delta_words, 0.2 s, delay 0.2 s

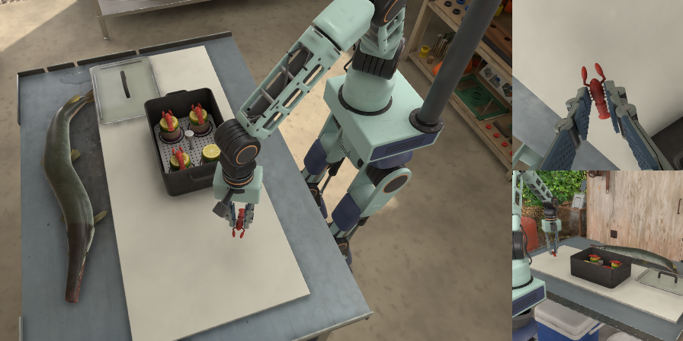R -27 855 485, 0 100 0, -99 0 13, 22. Base. Camera 957, 1 81 59, 100 -1 0

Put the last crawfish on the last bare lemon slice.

R left 8 up 11 away 23 cw 18 close 1 B500500500
